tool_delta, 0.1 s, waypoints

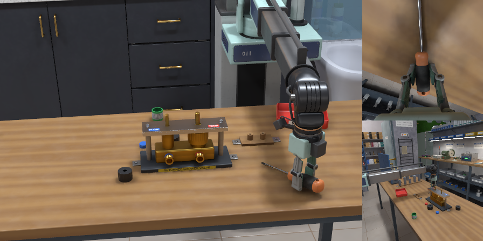R 282 778 1166, 0 100 0, 80 0 60, 31. Base. Camera 798, -1 46 89, 100 2 0

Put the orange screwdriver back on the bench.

R500500502500500500496 B500500500
